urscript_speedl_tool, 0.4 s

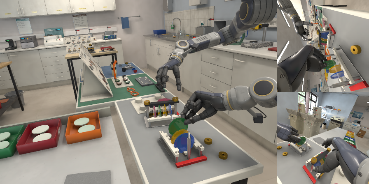R 116 272 757, -2 83 -55, -79 -35 -51, 81, tips 15 -1 124, 24 94 125, 6 94 125, -10 40 66, -22 39 59. L 134 320 552, -82 57 -11, 20 10 -97, 0, tips 15 -41 125, 24 -54 126, 6 -55 125, -10 -43 56, -22 -41 51. Base. Camera 1274, -3 35 94, 100 8 0

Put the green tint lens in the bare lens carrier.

speedl(in_tool([-0.119, -0.073, -0.011, 0.26, -0.51, 0.46]), a=5) # right
rq_move(42) # right
set_thumb([0.000, 0.000, 0.000]) # right
set_index([0.000, 0.000, 0.000]) # right
set_middle([0.000, 0.000, 0.000]) # right
set_ring([0.000, 0.000, 0.000]) # right
set_little([0.000, 0.000, 0.000]) # right
speedl(in_tool([0.015, 0.002, 0.010, 0.00, -0.01, 0.00]), a=5) # left
rq_move(255) # left
set_thumb([0.000, 0.000, 0.000]) # left
set_index([0.000, 0.000, 0.000]) # left
set_middle([0.000, 0.000, 0.000]) # left
set_ring([0.000, 0.000, 0.000]) # left
set_little([0.000, 0.000, 0.000]) # left
set_base([0.000, 0.000, 0.000])
